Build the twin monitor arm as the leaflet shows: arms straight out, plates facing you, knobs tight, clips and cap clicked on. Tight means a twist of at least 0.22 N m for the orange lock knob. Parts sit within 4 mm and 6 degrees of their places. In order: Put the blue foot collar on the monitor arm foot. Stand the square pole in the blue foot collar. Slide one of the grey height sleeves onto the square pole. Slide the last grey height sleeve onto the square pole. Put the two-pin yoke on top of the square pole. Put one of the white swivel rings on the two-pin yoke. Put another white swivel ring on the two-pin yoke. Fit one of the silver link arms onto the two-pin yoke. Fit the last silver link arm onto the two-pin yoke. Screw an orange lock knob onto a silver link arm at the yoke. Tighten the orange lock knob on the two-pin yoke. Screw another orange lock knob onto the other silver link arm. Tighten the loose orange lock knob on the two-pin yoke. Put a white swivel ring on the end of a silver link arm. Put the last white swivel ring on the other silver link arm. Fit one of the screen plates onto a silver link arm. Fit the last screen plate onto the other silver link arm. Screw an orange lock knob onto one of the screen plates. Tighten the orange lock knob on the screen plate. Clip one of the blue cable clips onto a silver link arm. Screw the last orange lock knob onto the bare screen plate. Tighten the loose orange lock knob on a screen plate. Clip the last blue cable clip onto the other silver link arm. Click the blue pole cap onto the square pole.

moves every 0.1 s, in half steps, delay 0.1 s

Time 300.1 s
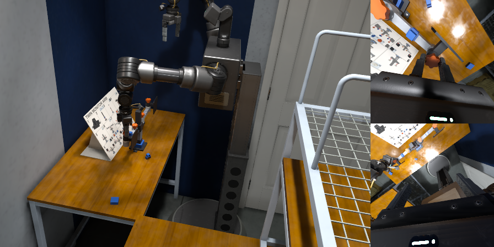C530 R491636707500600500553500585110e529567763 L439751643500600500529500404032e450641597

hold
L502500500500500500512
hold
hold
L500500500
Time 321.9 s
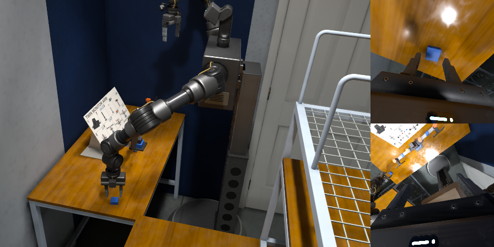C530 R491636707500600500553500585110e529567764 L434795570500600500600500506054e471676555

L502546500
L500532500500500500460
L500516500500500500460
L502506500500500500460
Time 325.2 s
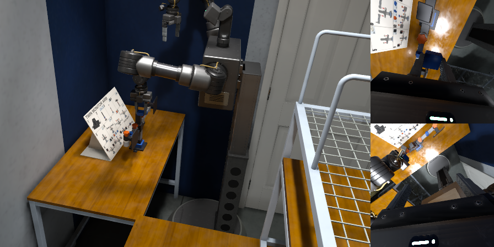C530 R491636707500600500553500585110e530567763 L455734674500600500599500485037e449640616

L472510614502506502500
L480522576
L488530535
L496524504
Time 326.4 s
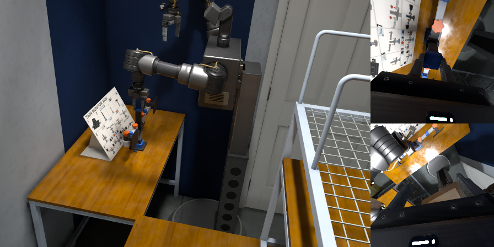C530 R491636707500600500553500585110e530567763 L450740694500600500598500481037e451646638

L500518500
L502518500
L502518500500500500500
L500520500
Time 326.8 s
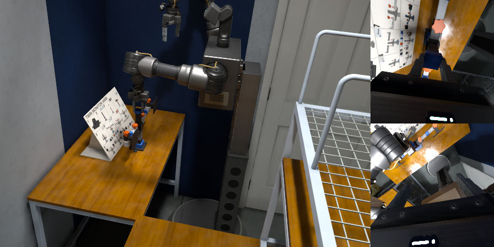C530 R491636707500600500553500585110e530567763 L450743694500600501598500481037e451648638

L500526500
L500530500
L500532498
hold
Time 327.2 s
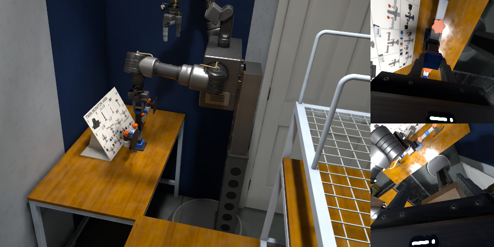C530 R492636707499600500553500585110e529567764 L450744694500600501598501481037e451649638

L500526500
L500520500
L500512498
L500508498
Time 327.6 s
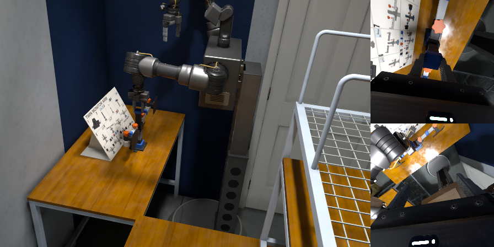C530 R491636707500600500553500585110e529567764 L450744694500600501598501481037e451649638

L500506500
hold
hold
L500506500500500500512
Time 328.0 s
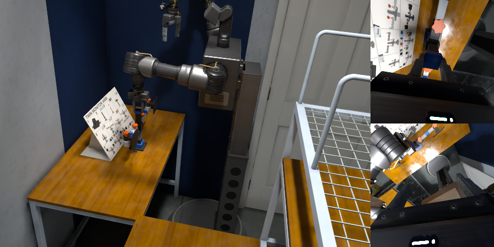C530 R491636707500600500553500585110e530567763 L450744694500600501598500481037e451648638

hold
hold
hold
hold
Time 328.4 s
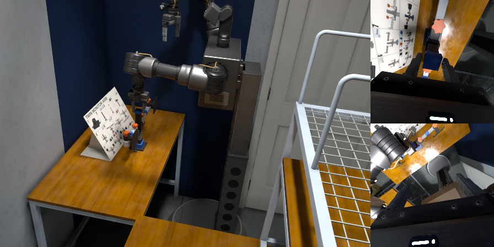C530 R491636707500600500553500585110e530567763 L450744694500600500598500481049e451649638

hold
hold
hold
L500482500
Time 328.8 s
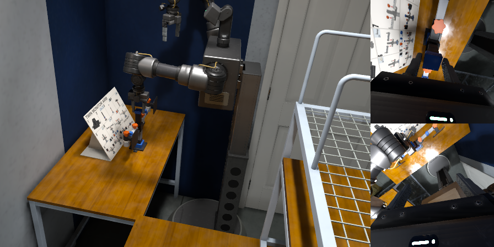C530 R491636707500600500553500585110e530567763 L450744694500600501598500481049e451649638

L502462498
L509436493
L524424482e501438474
L557440456e496450457
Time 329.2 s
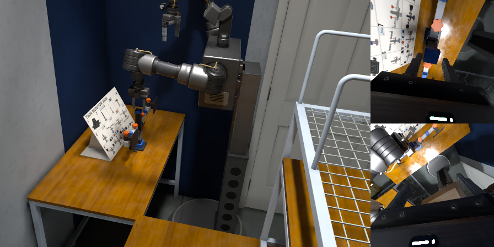C530 R491636707500600500553500585110e530567763 L450736693500600501598501481049e451644637

L592474431e497458453
L609510417e496480459
L605534417e495506471
L592568429e490550485
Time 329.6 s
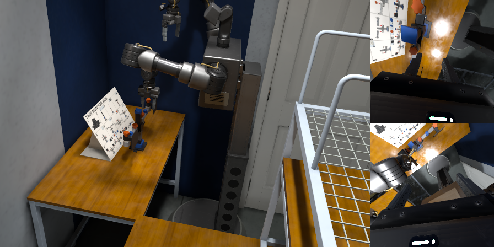C530 R491636707500600500553500585110e530567763 L467732681499600501598501481049e451636629

L577600442498500498500e488584499
L559618456
L546614467e494616497
L533588477e500596496
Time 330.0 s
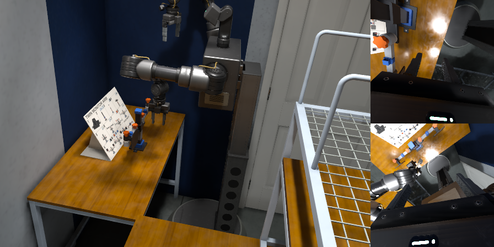C530 R491636707500600500553500585110e530567763 L480748671500600500598500481049e449649628

L522560484
L509530493
L504512498
hold
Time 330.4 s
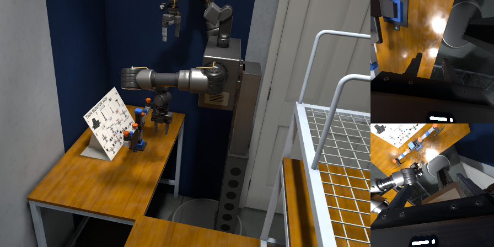C530 R491636707500600500553500585110e530567763 L485761667500600500598500481049e449663627

hold
hold
hold
hold
hold
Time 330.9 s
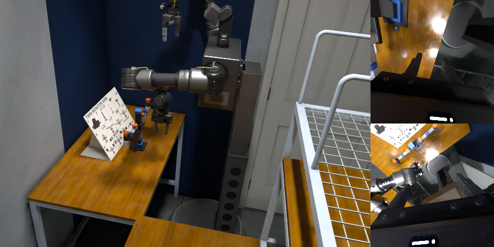C530 R491636707500600500553500585110e530567763 L485761667500600500598500481049e449664627

hold
hold
hold
hold
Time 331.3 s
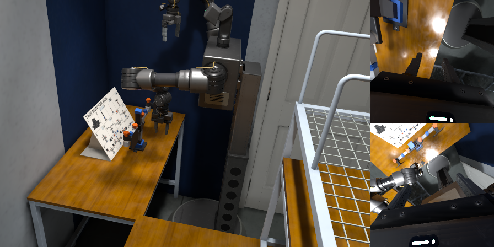C530 R491636707500600500553500585110e530567763 L485761667500600500598500481049e449664627

hold
hold
hold
hold
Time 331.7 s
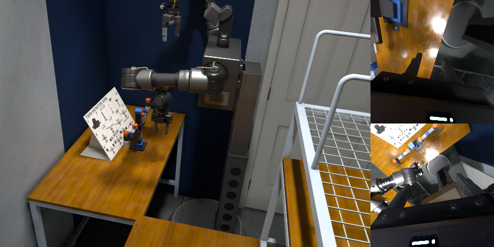C530 R491636707500600500553500585110e530567763 L485761667500600500598500481049e449664627

done
